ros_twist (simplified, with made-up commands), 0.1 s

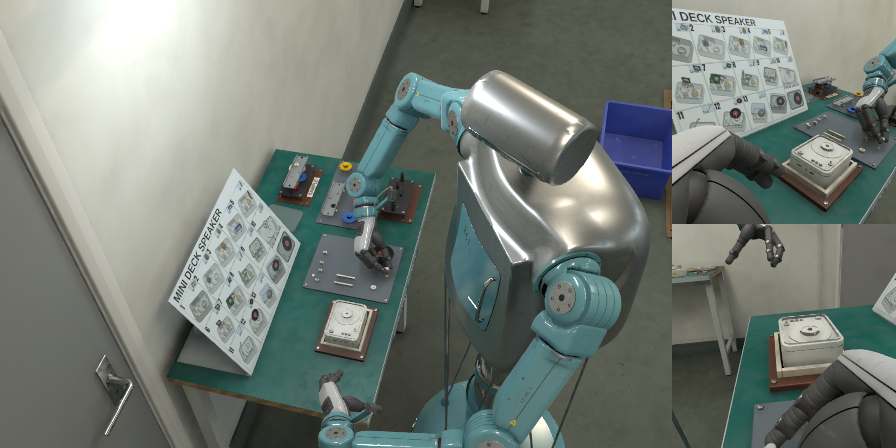R 221 -291 839, -42 57 -71, 80 60 0, 0, tips 15 36 125, 17 55 126, 7 44 63. L 398 85 938, -64 -37 -67, -50 86 0, 96, tips 15 12 123, 21 -106 124, 4 -106 125. Base. Camera 556 856 2367, -12 -65 -75, -97 25 -6

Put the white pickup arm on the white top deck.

right_twist: {linear: {x: 0.000, y: 0.000, z: 0.000}, angular: {x: 0.00, y: 0.00, z: 0.00}}
right_gripper: {position: 0.000}
right_thumb: {thumb_x: 0.000, thumb_y: 0.000, thumb_z: 0.000}
right_index: {index_x: 0.000, index_y: 0.000, index_z: 0.000}
right_middle: {middle_x: 0.000, middle_y: 0.000, middle_z: 0.000}
left_twist: {linear: {x: 0.000, y: 0.000, z: 0.000}, angular: {x: 0.00, y: 0.00, z: 0.00}}
left_gripper: {position: 0.096}
left_thumb: {thumb_x: 0.000, thumb_y: 0.000, thumb_z: 0.000}
left_index: {index_x: 0.000, index_y: 0.000, index_z: 0.000}
left_middle: {middle_x: 0.000, middle_y: 0.000, middle_z: 0.000}
cmd_vel: {linear: {x: 0.000, y: 0.000}, angular: {z: 0.00}}
